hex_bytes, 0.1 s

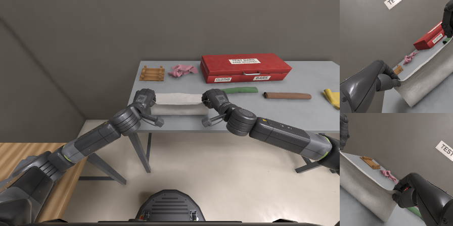R 167 429 425, -12 82 56, -19 -57 80, 0, tips 15 44 122, 21 57 125, 4 54 125, -12 51 121, -28 53 109. L -78 429 425, 14 82 56, -19 57 -80, 0, tips 13 -43 125, 17 -53 126, 3 -51 127, -12 -47 122, -28 -49 109. Base. Head 0 49. Camera 1397, 0 77 64, 100 0 0

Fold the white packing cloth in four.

7E28758358B480D7EDFFF8008008008008008008008008008008008008008008007E378682E76780580CFFF800800800800800800800800800800800800800800800800800800800800
